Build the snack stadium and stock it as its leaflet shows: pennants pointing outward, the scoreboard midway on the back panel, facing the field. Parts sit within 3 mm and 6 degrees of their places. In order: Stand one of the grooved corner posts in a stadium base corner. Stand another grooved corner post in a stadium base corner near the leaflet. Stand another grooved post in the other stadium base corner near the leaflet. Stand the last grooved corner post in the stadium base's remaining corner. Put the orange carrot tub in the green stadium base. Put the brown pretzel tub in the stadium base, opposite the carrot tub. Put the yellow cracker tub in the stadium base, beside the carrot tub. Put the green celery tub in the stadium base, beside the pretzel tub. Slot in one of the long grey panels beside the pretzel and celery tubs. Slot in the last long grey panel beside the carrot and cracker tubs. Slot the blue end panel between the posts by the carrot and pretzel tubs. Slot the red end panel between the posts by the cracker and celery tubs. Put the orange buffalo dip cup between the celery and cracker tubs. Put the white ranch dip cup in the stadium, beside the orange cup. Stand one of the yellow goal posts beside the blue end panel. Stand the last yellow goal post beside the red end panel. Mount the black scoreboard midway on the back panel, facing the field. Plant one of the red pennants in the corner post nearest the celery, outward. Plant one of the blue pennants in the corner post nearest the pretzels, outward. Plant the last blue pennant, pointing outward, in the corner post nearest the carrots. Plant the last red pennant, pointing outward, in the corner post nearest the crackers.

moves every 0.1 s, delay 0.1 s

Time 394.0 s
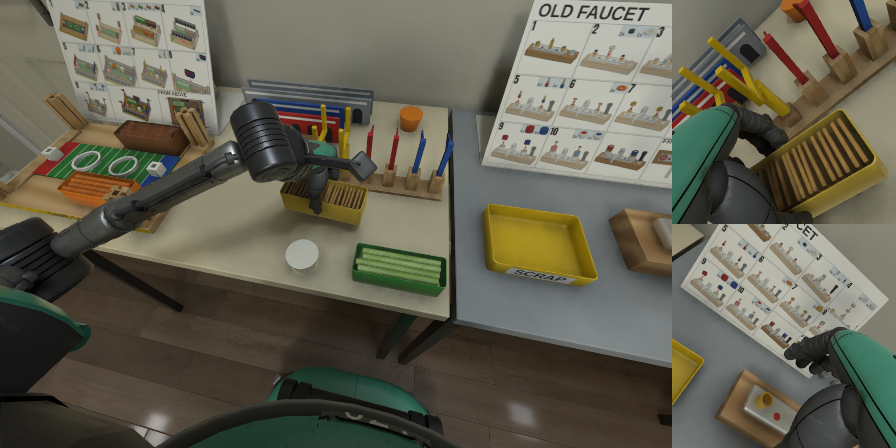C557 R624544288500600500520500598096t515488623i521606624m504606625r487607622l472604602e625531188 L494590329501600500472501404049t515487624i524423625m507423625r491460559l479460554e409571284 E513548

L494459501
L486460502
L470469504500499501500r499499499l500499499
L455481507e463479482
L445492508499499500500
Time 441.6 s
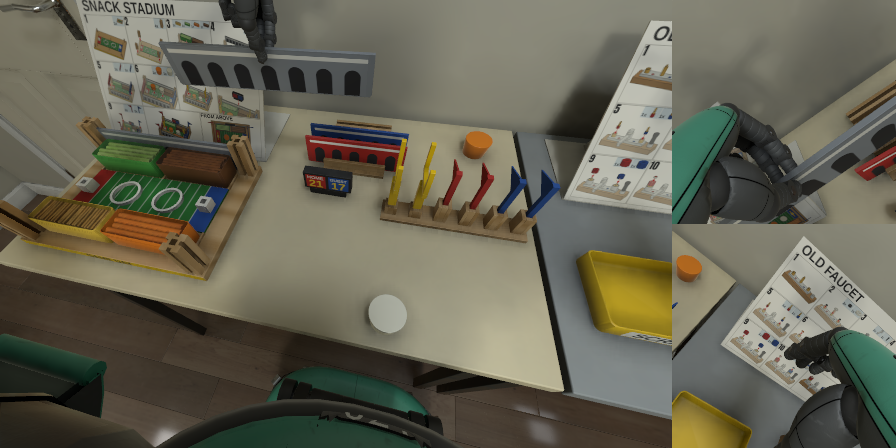C557 R624544288500600500520500598096t515488623i521606624m504606625r487607622l472604602e625531188 L471548358502600502480502402001t515460625i521443623m504444622r490460566l479461559e400531292 E513548

L450509470
L450510470
L450509469
L451509469
L451508470
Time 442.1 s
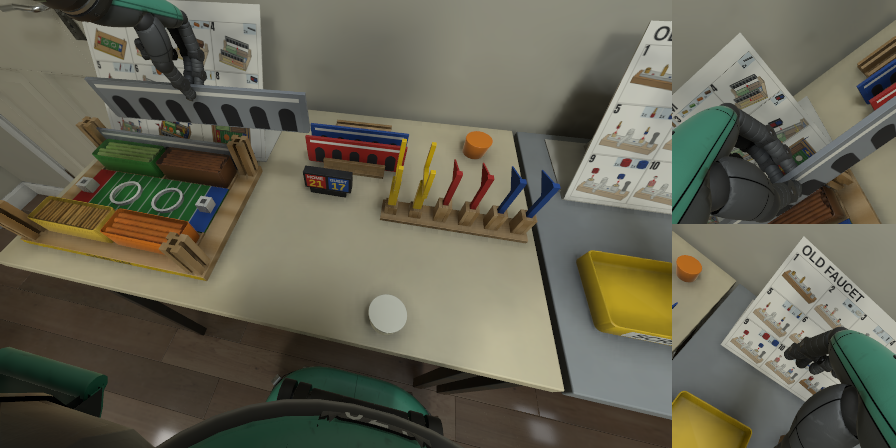C557 R624544288500600500520500598096t515488623i521606624m504606625r487607622l472604602e626531188 L443553341502600501480502402001t515460625i521443623m504444622r490460566l479461559e379528259 E513548

L451509470e489491436
L451508470
L451508470
L450509470
L451509470
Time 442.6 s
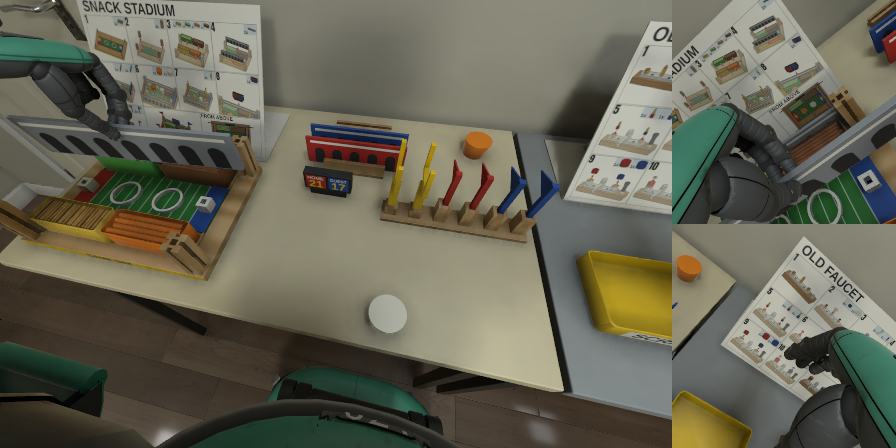C557 R624545288500600500520500598096t515488623i521606624m504606625r487607622l472604602e626531188 L418558326502600501480502402001t515460625i521443623m504444622r490460566l479461559e377524226 E513548

L451508470e512504451
L452508470e514508457
L454509472
L466514479
L480516488
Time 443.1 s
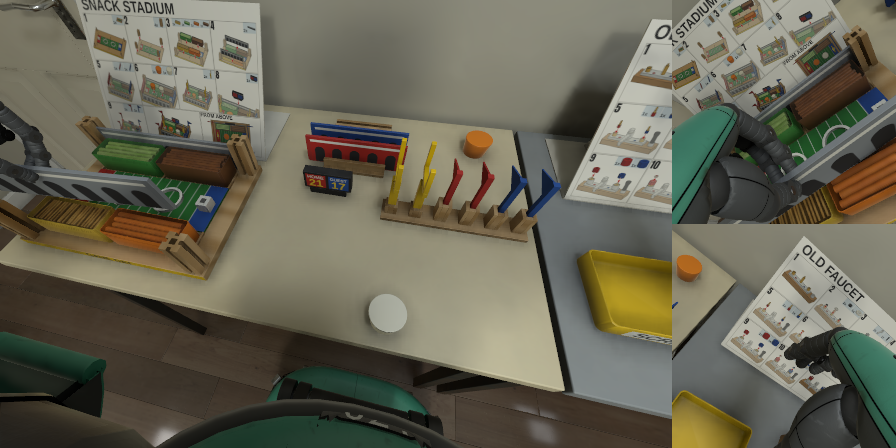C557 R624544288500600500520500598096t515488623i521606624m504606625r487607622l472604602e626531188 L396563311502600501480502402001t515460625i521443623m504444622r490460566l479461559e384526205 E513548

L492512495
hold
hold
hold
hold
L500500500
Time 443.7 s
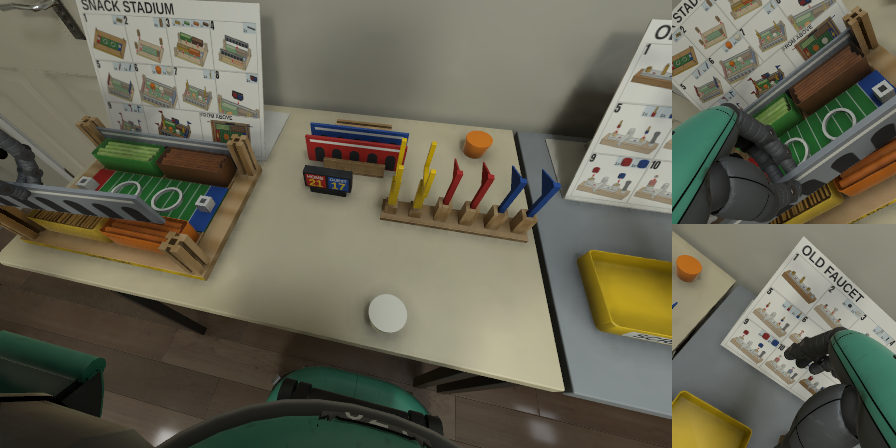C557 R624544288500600500520500598096t515488623i521606624m504606625r487607622l472604602e626531188 L393567310502600501480501402001t515460625i521443623m504444622r490460566l479461559e384527203 E513548

E508500
E527500
E548500
E556500
E543500
hold
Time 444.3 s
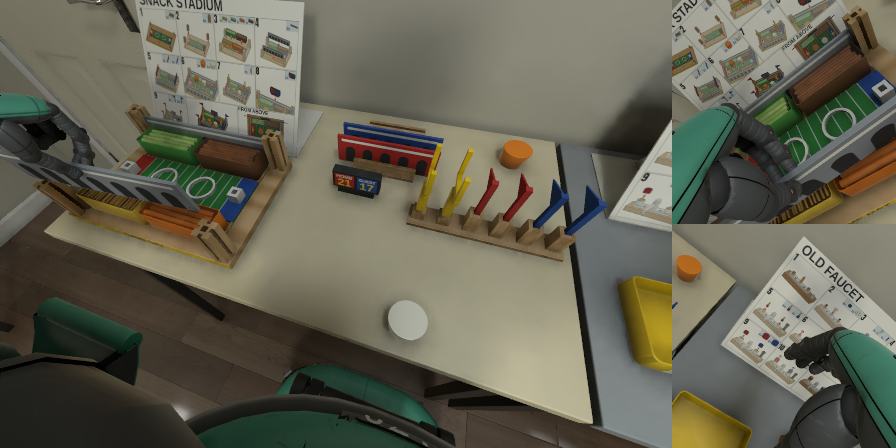C556 R632544266500600500537500593096t515488623i521606624m504606625r487607622l472604602e617531167 L409567328502600501463501407001t515460625i521443623m504444622r490460566l479461559e382527224 E523548

hold
hold
hold
hold
hold
L500504500495504501500
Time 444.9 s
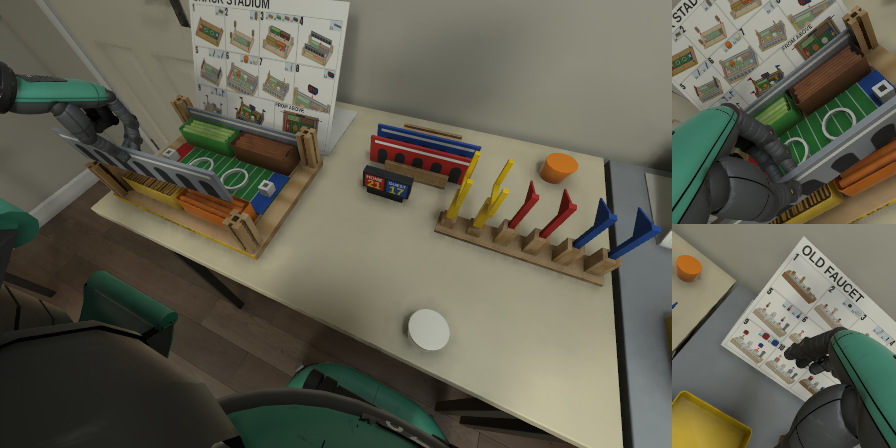C556 R634545259500600500542500591096t515488623i521606624m504606625r487607622l472604602e613531161 L415567333502600501458501409001t515460625i521443623m504444622r490460566l479461559e382527231 E526548

L499509500491508502500
L499510501493507501500
L499508500
L500504499499500500500
hold
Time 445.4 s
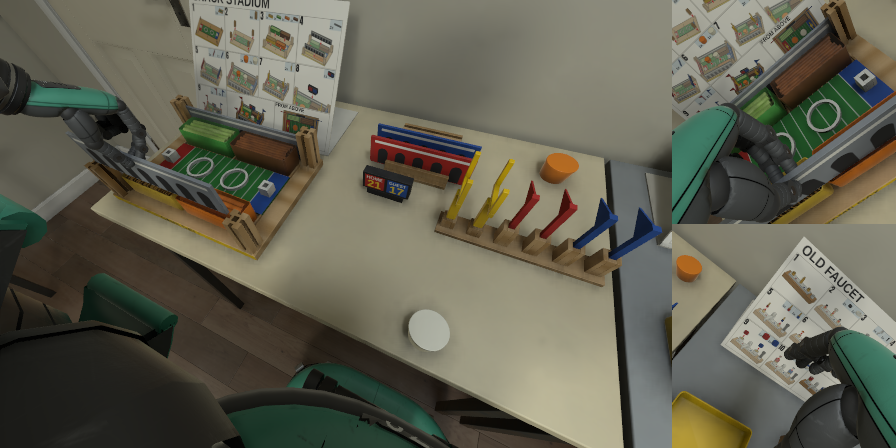C556 R634545259500600500542500591096t515488623i521606624m504606625r487607622l472604602e613531161 L415571332500600492451493413001t515460625i521443623m504444622r490460566l479461559e381526236 E526548

hold
hold
L500503500
L500506500
L500508500
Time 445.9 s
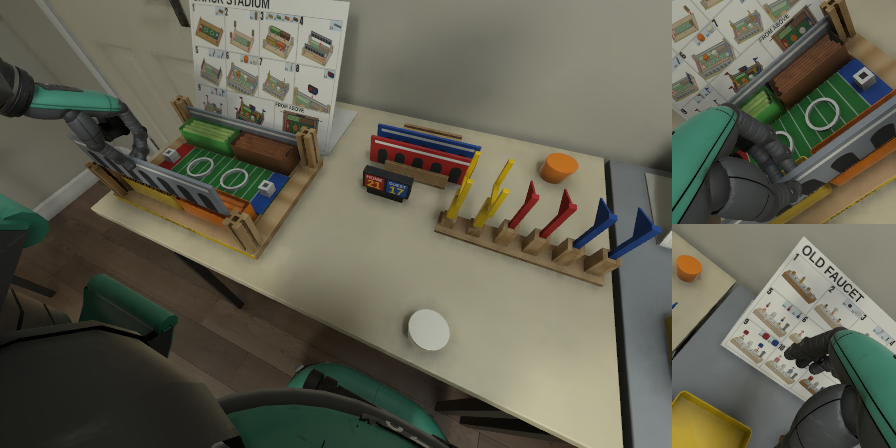C556 R634545259500600500542500591096t515488623i521606624m504606625r487607622l472604602e613531161 L415572332500600491451493413001t515460625i521443623m504444622r490460566l479461559e381526236 E526548

L500509500501500500500
hold
L500502500
hold
hold
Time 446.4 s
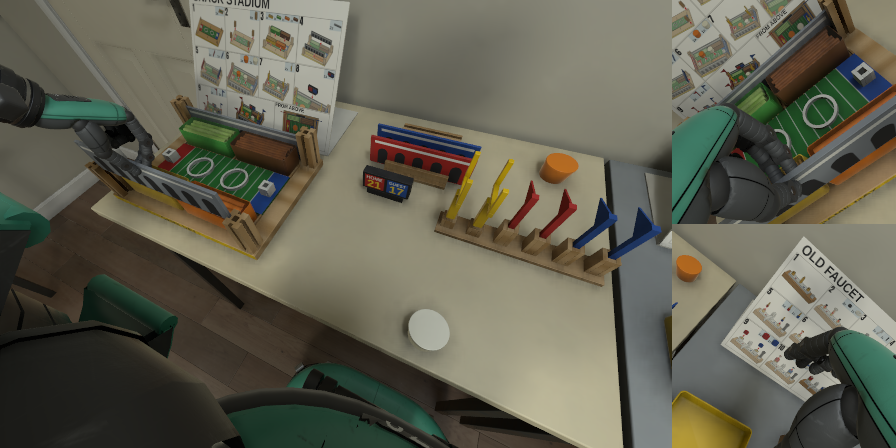C556 R634545259500600500542500591096t515488623i521606624m504606625r487607622l472604602e613531161 L415575333500600492451493413001t515460625i521443623m504444622r490460566l479461559e381526235 E526548

hold
L500508499
L500517499
L500523499e500504502
L500523500
L500523500
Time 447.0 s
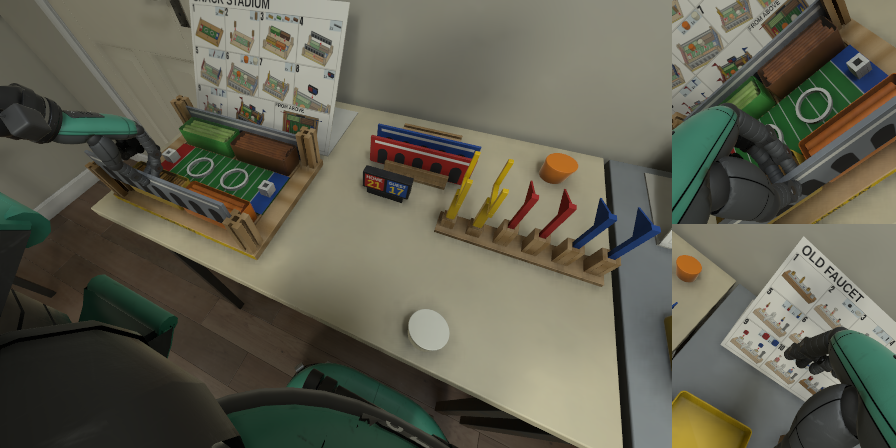C556 R634545259500600500542500591096t515488623i521606624m504606625r487607622l472604602e613531161 L415583333500600492451493413001t515460625i521443623m504444622r490460566l479461559e381527236 E526548

L499523500500500500500
L500522500
L500519500
L500512499
hold
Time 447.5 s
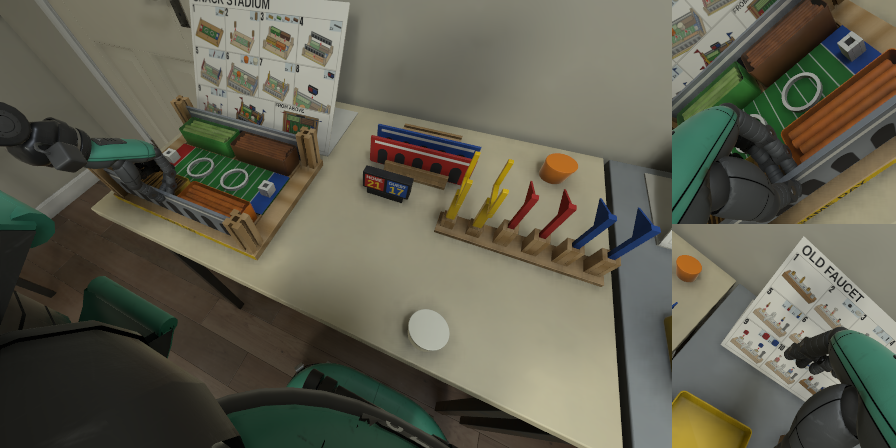C556 R634545259500600500542500591096t515488623i521606624m504606625r487607622l472604602e613531161 L415594333500600492451493413001t515460625i521443623m504444622r490460566l479461559e380527237 E526548

hold
hold
L500501500t499497499i500504499m500504499
Lt500499500i500501500m500501500
Lt500501500i500499500m500499500
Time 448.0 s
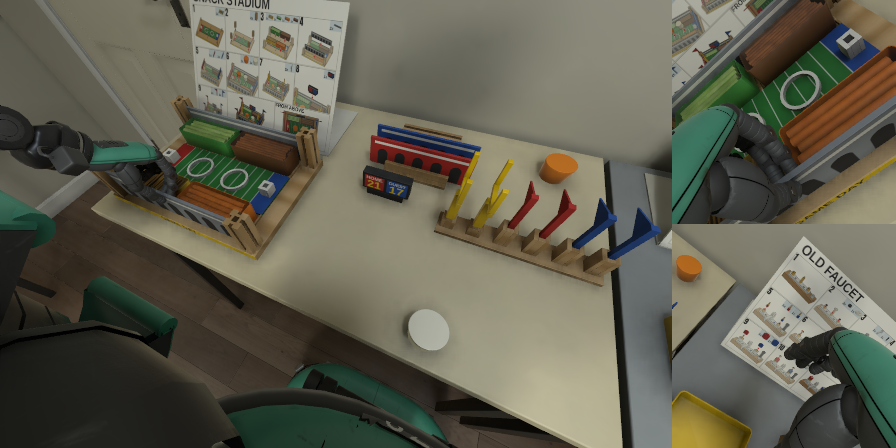C556 R634545259500600500542500591096t515488623i521606624m504606625r487607622l472604602e613531161 L415594333500600492451493413002t515461625i521443624m504445622r490460566l479461559e380527237 E526548

L500500500i500498500m500498500
L500499500t500501500i500498500m500498500
L500496500t500502500i500497500m500497500
L500486500t500507500i500493501m500493501
L501476500t500509499i501492501m501492502e501502498
L509468502i502494501m501494502
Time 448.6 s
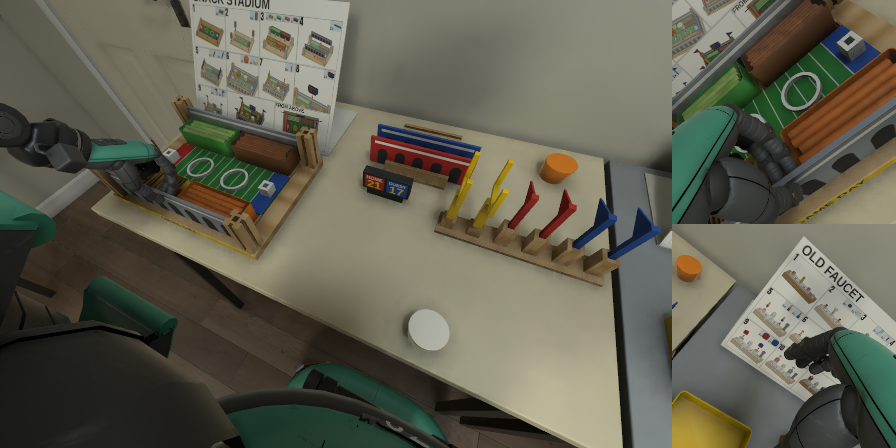C556 R634545259500600500542500591096t515488623i521606624m504606625r487607622l472604602e613531161 L415591333500600492451493413010t515464625i521439624m504440622r490460566l479461559e381527237 E526548

L520466505i502498501m501498502
L536477510500500499500t500502500i502501501m501500501
L548491514501499499500
L554500515
L556501515501499500500e499502543
